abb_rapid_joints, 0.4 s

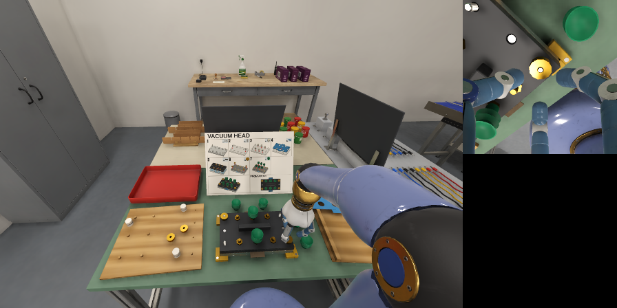R joints -14 -5 -27 131 -2 53 154, 345 -69 106, 1 1 -100, -97 -24 -1, 38, tips 0 -27 146, 23 14 146, -23 14 147. Torso joints 443. Base. Head -3 36. Camera 27 147 664, 81 -4 -58, -5 -100 0
MoveAbsJ [-14.1,-4.9,-27.2,131.2,-1.9,52.9,154.2], vmax, fine, tool0;
g_MoveTo 38.2;
Set_thumb [0.0,-27.0,146.2];
Set_index [23.4,13.7,146.4];
Set_middle [-23.5,13.6,146.7];
Set_torso [443.2];
Set_base [0.0,0.0,0.0];
Set_head [-2.9,35.7];

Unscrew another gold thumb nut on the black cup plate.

MoveAbsJ [-13.8,-4.4,-27.0,131.6,-2.4,51.9,156.6], vmax, fine, tool0;
g_MoveTo 37.8;
Set_thumb [0.0,-26.3,146.2];
Set_index [23.1,14.0,146.3];
Set_middle [-23.6,13.7,146.7];
